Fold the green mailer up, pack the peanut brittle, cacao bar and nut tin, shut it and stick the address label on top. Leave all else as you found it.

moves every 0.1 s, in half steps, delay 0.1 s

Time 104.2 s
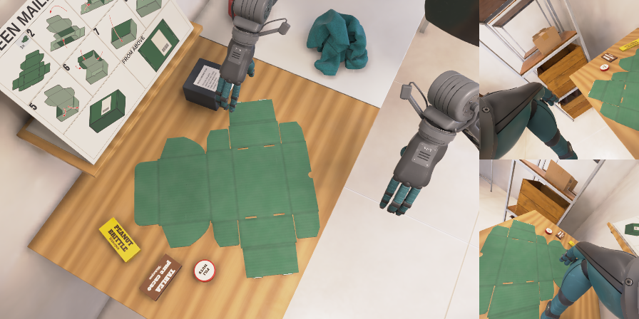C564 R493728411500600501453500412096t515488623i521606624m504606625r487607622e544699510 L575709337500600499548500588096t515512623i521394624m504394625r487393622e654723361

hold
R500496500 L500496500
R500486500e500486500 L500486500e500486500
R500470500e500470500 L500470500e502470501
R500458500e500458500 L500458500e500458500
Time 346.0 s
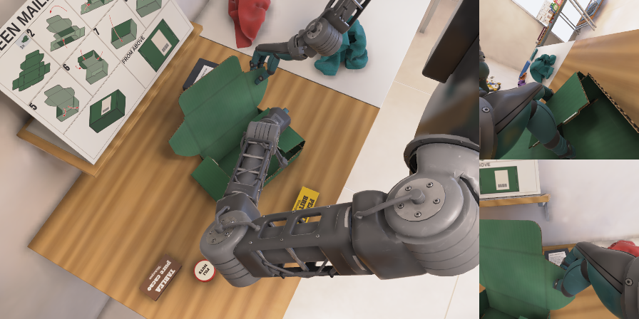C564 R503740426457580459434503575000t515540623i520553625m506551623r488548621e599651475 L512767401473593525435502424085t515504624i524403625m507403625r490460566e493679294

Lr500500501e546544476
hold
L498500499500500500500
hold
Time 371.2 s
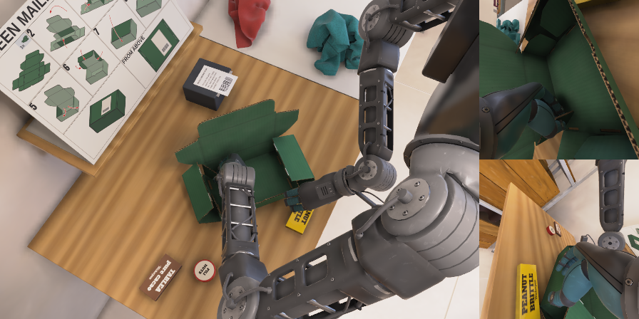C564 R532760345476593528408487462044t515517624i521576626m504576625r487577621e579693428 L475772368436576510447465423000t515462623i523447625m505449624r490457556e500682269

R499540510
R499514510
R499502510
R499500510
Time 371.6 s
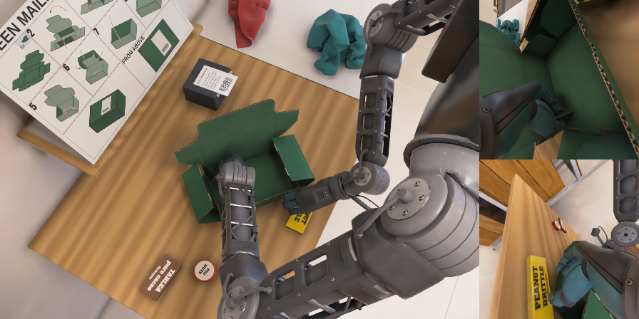C564 R532769346475593527408487462044t515517624i521576626m504576625r487577621e582695427 L475772368436576510447465423000t515462623i523447625m505449624r490457556e500682269

R499500510
R499500510
R499500510 Lt503470485i495520490m500501500
R499500508
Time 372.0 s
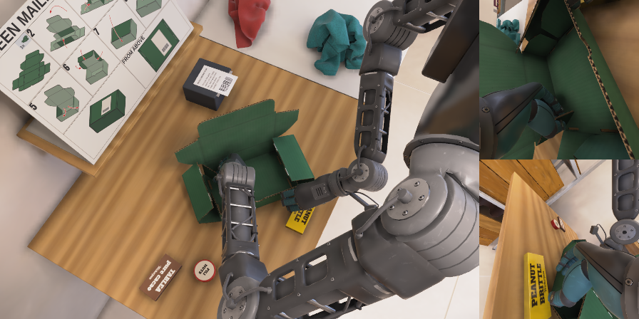C564 R531769348475593527408487462044t515517624i521576626m504576625r487577621e582694429 L475772368436576510447465423000t515462623i523447625m505449624r490457556e500682269

R498500506
R501502503
R502502501
R505502498
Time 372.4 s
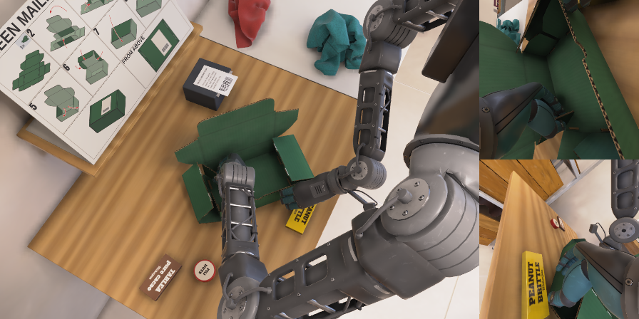C564 R531769349475593527409487462044t515517624i521576626m504576625r488576621e582694430 L475772368436576510447465423000t515462623i525447625m505449624r490457556e500682269

R504500495
R504500493
R504500493
hold
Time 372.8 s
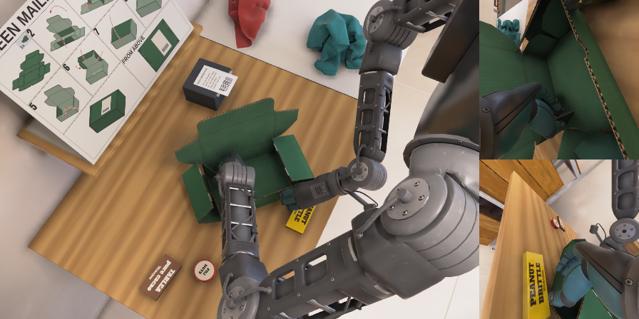C564 R531769349475593527408487462044t515517624i521576626m504576625r487577621e582694429 L475772368436576510447465423000t515462623i525447625m505449624r490457556e500682269

R504500495
R506500496
hold
hold
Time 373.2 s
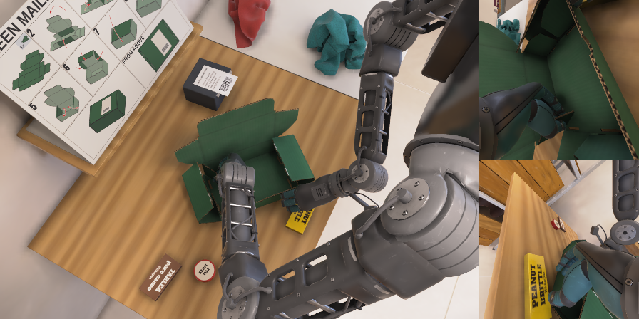C564 R531769348475593527408487462044t515517624i521576626m504576625r487577621e582694428 L475772368436576510447465423000t515462623i525447625m505449624r490457556e500682269

hold
R516496497497498503500t500493500i500507500m500508500r500507500e501498504
R529490495493496508500
R535486502488496517500
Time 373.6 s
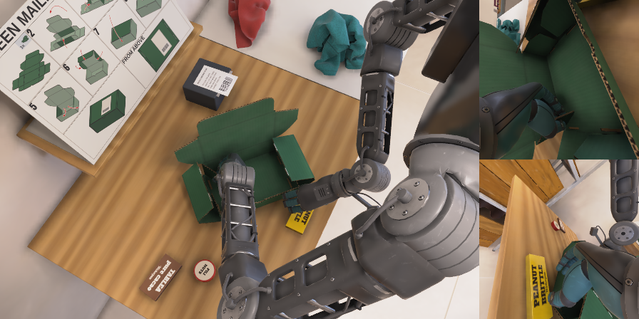C564 R533768347473593526409485461050t515515624i521579626m504579625r487580621e582694429 L474772368436576510447465423000t515462623i525447625m505449624r490457556e500682269

R537484510483494526500
R538484519480492529500r500501500
R537486523480492529500
R531488527479494531500
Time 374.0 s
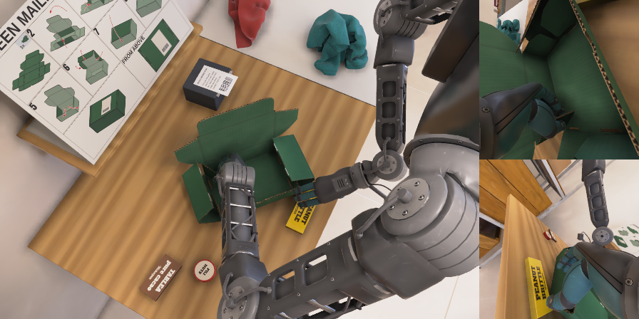C564 R539765348458590515414466461058t515510624i521583626m504584625r487584621e588694435 L475772368436576510447465423000t515462623i525447625m505449624r490457556e500682269

R526492534479494531500
R522496546479496531500e543492534 Li494520489
R519500555479498531500e545494530
R517504561479498531500e547494524
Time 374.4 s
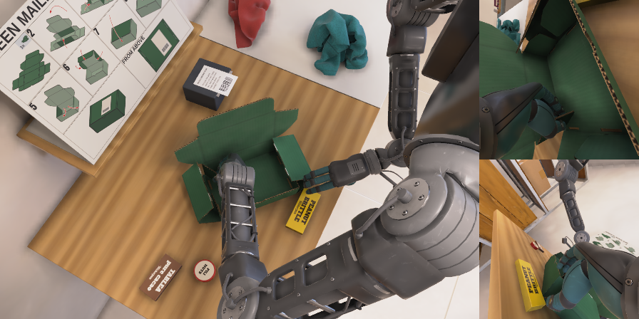C564 R544762357436577499428440466058t515510624i521583626m504584625r487584621e597692443 L475772368436576510447465423000t515462623i524447625m505449624r490457556e500682269

R510504565481498531500e536494519
R497506571485498526500
R480508576488498521500
R465508572494500513500
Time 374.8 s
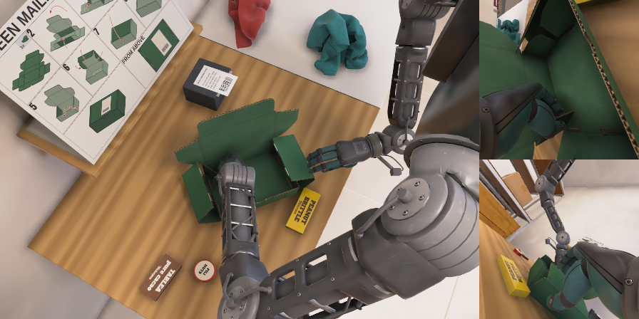C564 R545763368423562490442423473058t515510624i521583626m504584625r487584621e604690447 L475772368436576510447465423000t514462623i523447625m505449625r490457556e500682269

R457508559496500505500
R451502532499496502500
R451496507500494500500
R457490490501494498500
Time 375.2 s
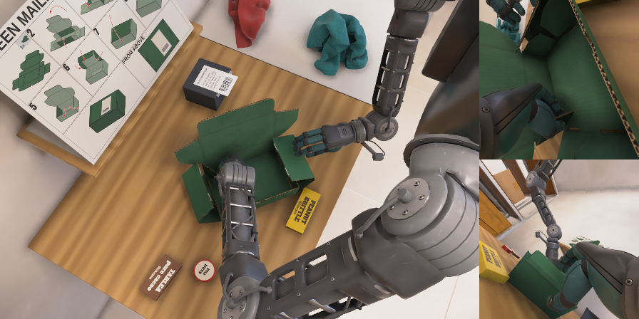C564 R535763381419557486448419474058t515510624i521583626m504584625r487584621e601687451 L475772368436576509447465423000t514462623i523447625m505449625r490457556e500682269

R462486487501494496500
R466484488501494496500
R470486490501494496500
R472488488502494494500
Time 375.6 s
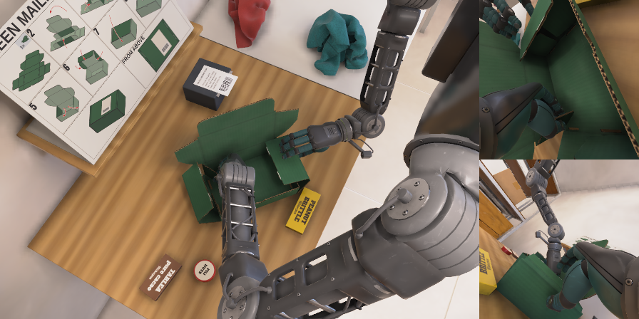C564 R527761379421558483447420472059t515510624i521583626m504584625r487584621e596685452 L475772368436576509447465423000t514462623i523447625m505449625r490457556e500682269

R474492489502494494500e475488504
R483494494
R494498498
Rt500502500
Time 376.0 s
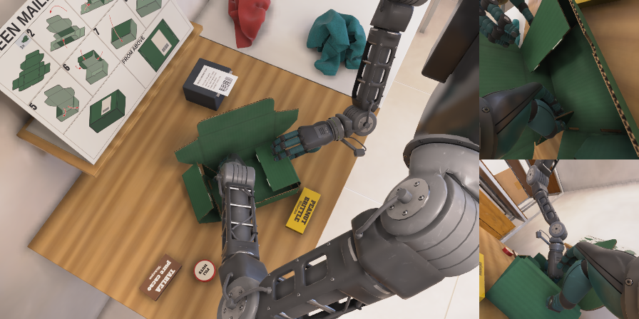C564 R522759377423561481446422469060t515509624i521583626m504584625r487584621e592683453 L475772368436576509447465423000t514462623i523447625m505449625r490457556e500682269

hold
Ri500494500m500494500r500494500
R500502500503500499500t500504500i500499500m500499500
R500504500504502495500t500509500i500497500m500499500
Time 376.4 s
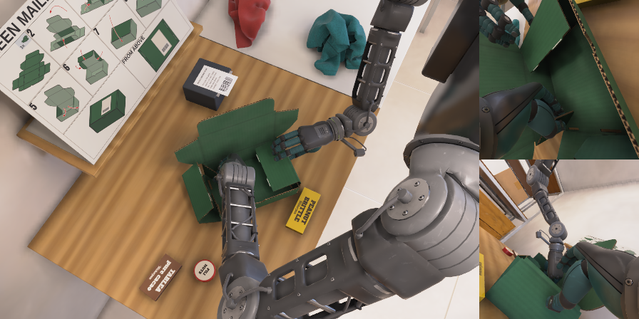C564 R522759377423561481446422469059t515509624i521582626m504583625r487583621e592683453 L475772368436576509447465423000t514462623i523447625m505449625r490457556e500682269

R500504500504502489500t500511500i500497500m500499500r500497500
R500506500506502483500t500509500r500498500
R499508502506502481500t500507500i500496500m500497500r500497500
R500508500506504483500t500507499i500496499m500496499r500496500
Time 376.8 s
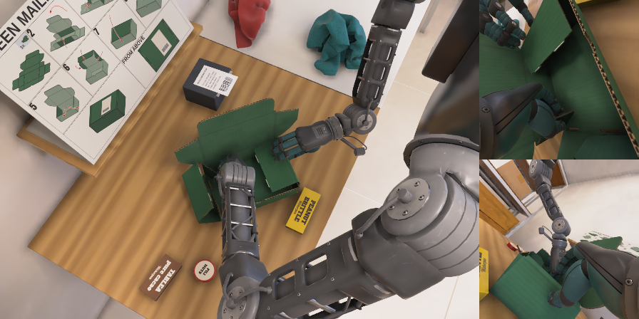C564 R522760377428568484440428467048t515516624i521578626m504580625r487577621e593682454 L475772368436576509447465423000t514462623i523447625m505449625r490457556e500682269

R500508500508504484500t500506499i500496499r500496500
R500508500508502482500t500505500i500496500m500496500r500496500
R496510501508504475500t500504500r500497500
R494512500510506470500t500504500i500497500m500497500r500497500 Li495521489m500502499
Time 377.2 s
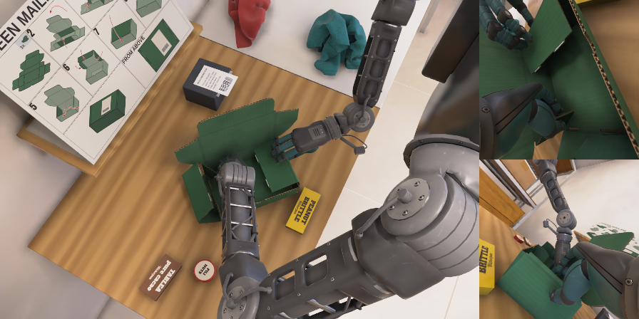C564 R522763377439579490428440465037t515523624i521573625m504576625r487572621e593681455 L475772368436576509447465423000t514462623i523447625m505449625r490457556e500682269

R492510497510504465500t500504500i500497500m500496500r500496500e477486505
R492512497510504465500i500496500e466482501
R492514499512504466500t500504499m500497500r500497500
R492518497512504466500t500505499i500497499m500497500r500497500
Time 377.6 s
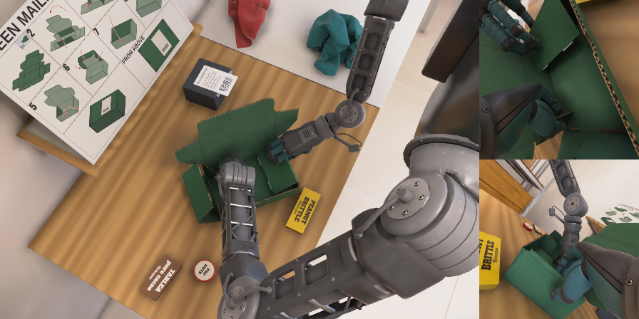C564 R521766377460592497415462464031t515525624i521570625m504572625r487568621e589678456 L475772368436576509447465423000t514462623i524447625m506449624r490457556e500682269

R492518497512504466500t500506499i500497499m500497500r500497500
R492518499512506466500t501503500i500498500m500498500
R491520501512506466500t501502500i500500501
R491520501511504468500t501501500i500501500m500501500e438474477
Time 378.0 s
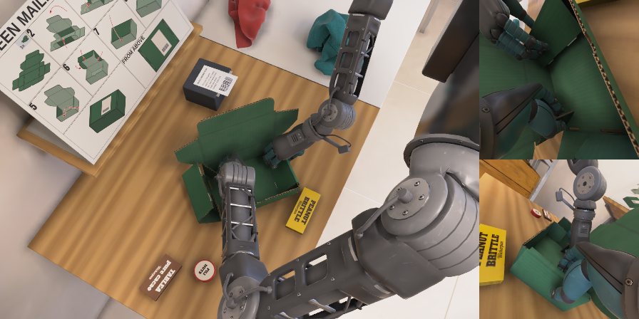C564 R520769377485599505407487465028t515525624i521568625m504569625r487565621e579674455 L475772368436576510447465423000t514462623i524447625m506449624r490457556e500682269

R496514501507502479500t500501500i500501500e457480483
Rt500501500
Rt500502500
Rt500501500
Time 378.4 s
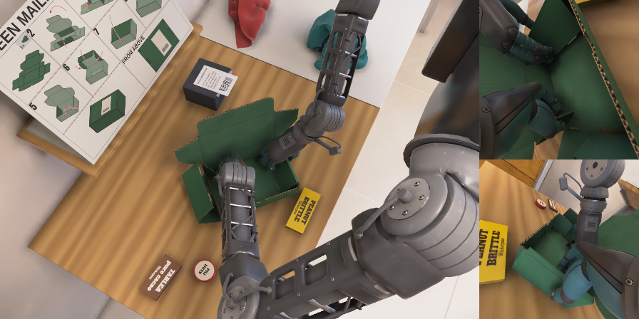C564 R520771377497600508406500465032t515523624i521570625m504570625r487565621e571670452 L475772368436576510447465423000t514462623i524447625m506449624r490457556e500682269

Rt500505499i500499500
R503506503499500496500t501515496i500493498m500497499
R505510504499502491500t502520495i500490498m500495499r500499500
R505510504501502492500t502519495i500490498r500498500
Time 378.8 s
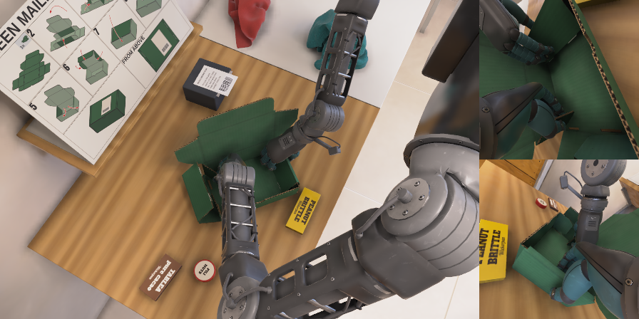C564 R520772377498600508406501465030t515525624i521569625m504569625r487565621e570670451 L475772368436576510447465423000t514462623i524447625m506449624r490457556e500682269

R504512501502500494500t502518495m500496499r500497499
R504514501501500496500t502518495i500490498m500496499r500496499
R506516502502500494500t502519494m500496499
R508516503502502494500t502521494i499490497
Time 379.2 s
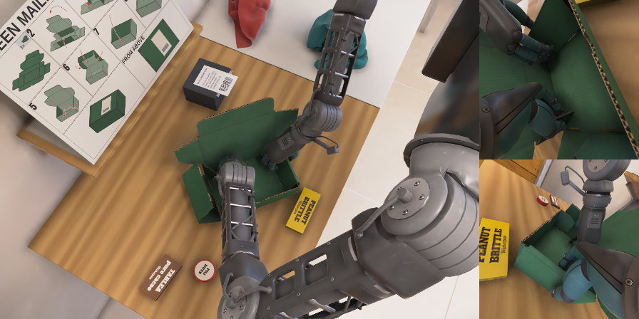C564 R521773377502600509406505466023t515529623i521566625m504566624r487564621e569669451 L475772368436576510447465423000t514462623i524447625m506449624r490457556e500682269

R508516503502502494500t502522493i499490497
R509516503502502494500
R509516505502500494500t503524492i500489497m501496499
hold
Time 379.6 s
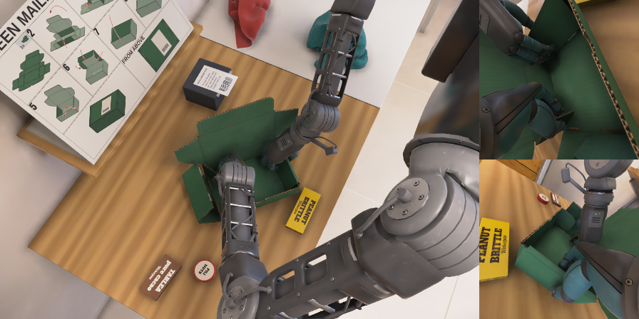C564 R521773377506599510406509466021t515529623i520565624m504565624r487563621e568669450 L475772368436576510447465423000t514462623i524447625m506449624r490457556e500682269

Rt503525491i500488497m501495499r501497499
Rt503526490i500487496
hold
Rt503528489i499485495m500494498r500498500
hold
R509514503t502522493i499488497m500495499
R504508501t501508498i500496499m500498500r500499500
R500502500500502500500t500499500i501501500m500501500r500501500
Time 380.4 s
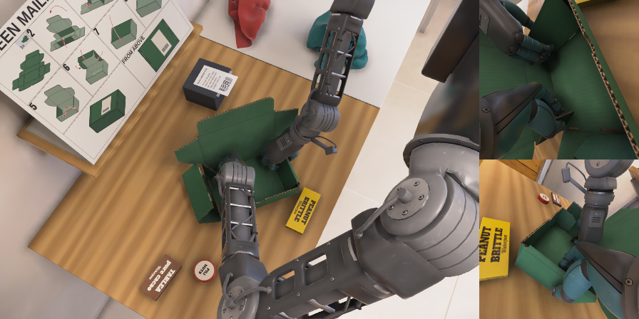C564 R521773377506599510406509466021t515530623i521565624m504565624r487563621e568669450 L475772368436576510447465423000t514462623i524447625m506449624r490457556e500682269

R500498500498500506500t500497500i501503500m500503500r500503500
R502494501496500511500t500496499i501505500m500506500r500505500
R504488499494498519500t500484500i500517501m500513501r500516500
R505484498493498525500t500482500i499519500m500515501r500514501e538516519
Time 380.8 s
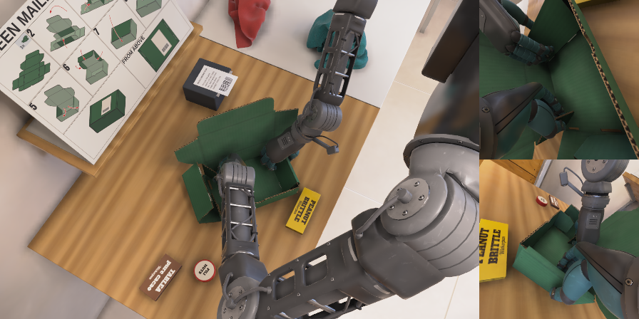C564 R520772377500600508406503466031t515524623i522570625m504570624r487567621e570670451 L475772368436576510447465423000t514462623i524447625m506449624r490457556e500682269

R509484499490498530500t500486501i499518500r500513500e548520521
R509482499488496534500t500496500i499504500m500507500
R510482501488496534500t500501500i500497500
R511482499488496536500t500503500i500494500m500502500
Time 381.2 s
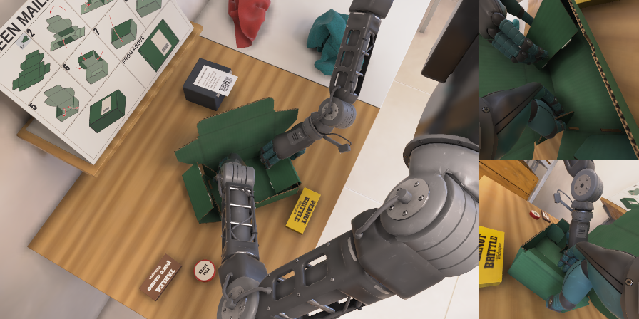C564 R520767377477597502409479465062t515509624i521587625m504584625r487582621e580674455 L475772368436576510447465423000t514462623i524447625m506449624r490457556e500682269

R511484499488496536500m500499500r500501500
R511488499488496534500i500498500m500498500
R508490501490496528500
R507492498494496523500
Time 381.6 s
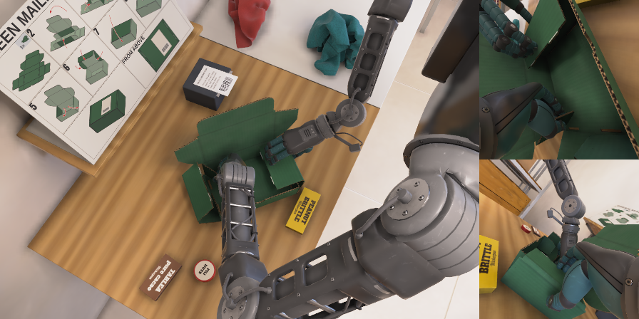C564 R521764377454588494418454465058t515510624i521583625m504584625r487583621e592679457 L475772368436576510447465423000t514462623i524447625m506449624r490457556e500682269

R504496499
Lt504470485
hold
Rt499502500
Rt500501500i500494500m500494500r500494500
R498504499503502492500i500489500m500488500r500489500e487494500
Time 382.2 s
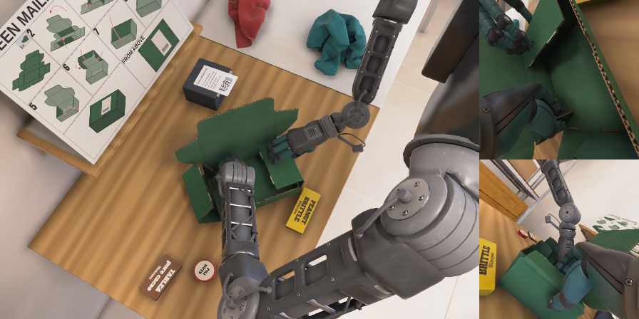C564 R521763377447584492422448465058t515510624i521582625m504583625r487583621e595680457 L475772368436576510447465423000t515462623i524447625m506449624r490457556e500682269

R496508501508502482500t500504500i500499500m500500501r500495500
R494510500509504474500t501515499i500497500m500501500
R496512501508504471500t500512500i500501500m500505500
R496514499508504469500t500512499i500495500m500498499r500498500
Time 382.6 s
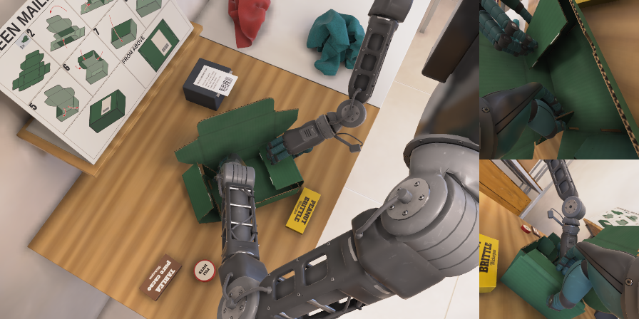C564 R520764377457590496416458464050t515513624i521577625m504579626r487576621e592679457 L475772368436576510447465423000t515462623i524447625m506449624r490457556e500682269

R496514499511504468500i500493499m500495499r500495500
R498516499510504470500t500506499i500492499
R499516502508502471500t501507499i500492499m500495500r500495500e451478490
R499518502507502475500t501508499i500493499m500496500e451478488
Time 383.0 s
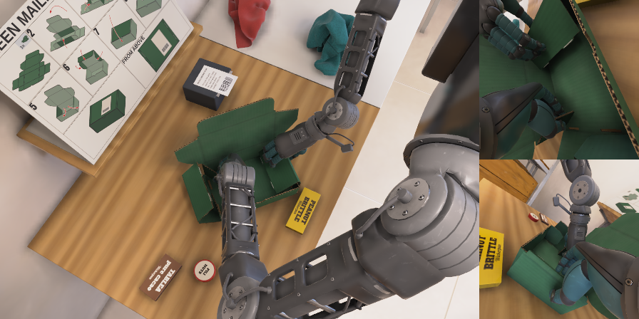C564 R520767377478598503408481465037t515522624i521573625m504575625r487573621e583675456 L475772368436576509447465423000t515462623i524447625m506449624r490457556e500682269

R497516501508502477500t501507499i500494499m500496500r500497500
R497516501507502479500t500509498i500495499m500496499r500497500
R497514501505502480500t500510498i500495499m500496499r500497500
R500512500503502486500t500511498i500495499r500497500
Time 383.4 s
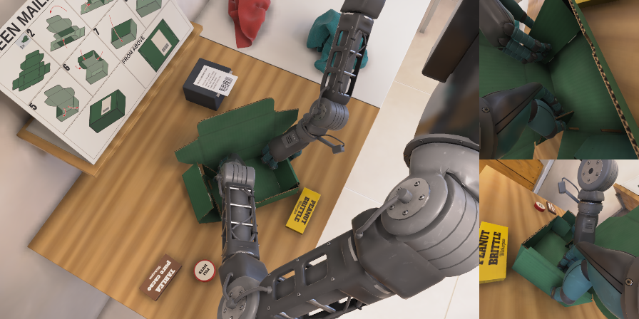C564 R520771377496600507406498465027t516527623i521566624m504570624r487569621e574671453 L475772368436576510447465423000t515462623i524447625m506449624r490457556e500682269

R500512500503502492500t501511498m500497500
Rt501506499i500498500m500499500r500498500
Rt501503500i500500501m500501501
Rt500501500i500501501
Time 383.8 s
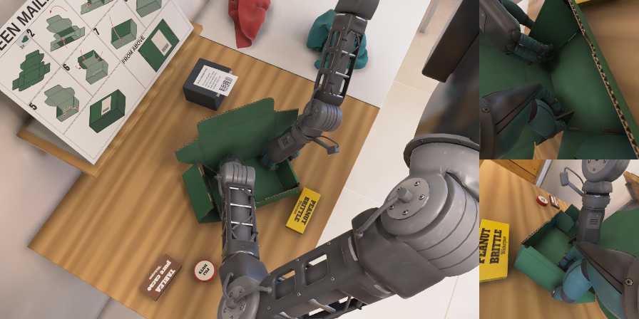C564 R521772377503600509406505466023t515528623i521565624m504567624r487566621e571670451 L475772368436576510447465423000t515462623i524447625m506449624r490457556e500682269

Rt500499500i500501501m500502501 Li494522488
Rt500499500i500501500
Rt500503500i500498500
R502502501501500498500t501514497i499492498m500497499
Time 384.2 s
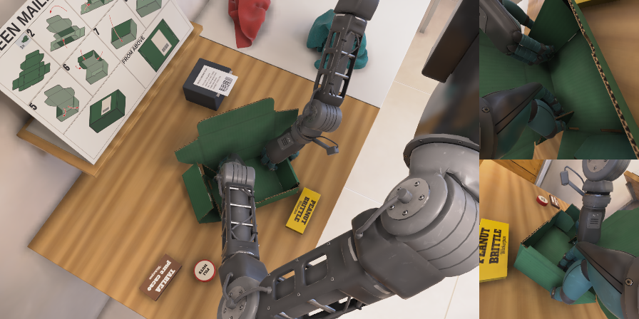C564 R520772377503600509406505466028t515526624i521568625m504569625r487565621e571671451 L475772368436576510447465423000t515462623i524447625m506449624r490457556e500682269

R504502501501500496500t502524493i499486496m500494498
R504502501t502523492
R504502501t503523491i500485495m500493498r500497500
R502502501t503523492i500484495
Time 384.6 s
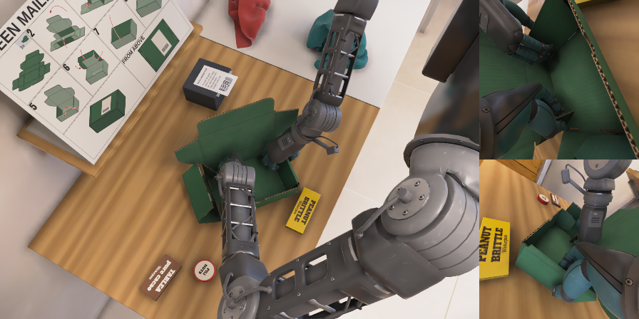C564 R521773377504599509406507466019t515531623i520565624m504565624r487565621e570670451 L475772368436576510447465423000t515462623i524447625m506449624r490457556e500682269

R502502501i500483494m500493498
Rt503524491i499482494m500493498r501496499
R504502501t503527490i499481494m500492498r501496499
Rt503528489i499481493r500495499
